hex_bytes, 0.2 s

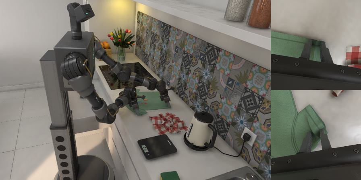R 75 951 1302, 34 94 6, 15 1 -99, 23. L 342 950 1424, 43 90 6, 14 -1 -99, 24. Base. Camera 1323, 3 50 87, 100 -6 0

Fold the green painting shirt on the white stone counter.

7F68007FD8047E77FFD58800801800813808809D4E800800800
